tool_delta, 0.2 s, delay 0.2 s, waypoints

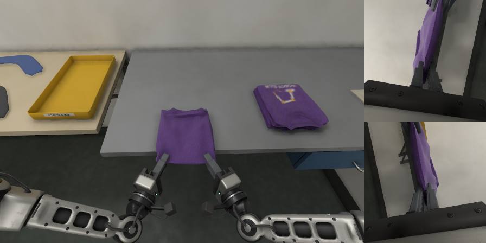R 80 496 278, -43 4 90, -1 -100 4, 8. L -53 497 276, 39 3 92, 0 100 -4, 10. Base. Head 0 49. Camera 1302, 0 75 66, 100 0 0

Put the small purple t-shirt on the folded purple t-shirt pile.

R496531505515500507498 L498468504485500494495 B500500500 E499499
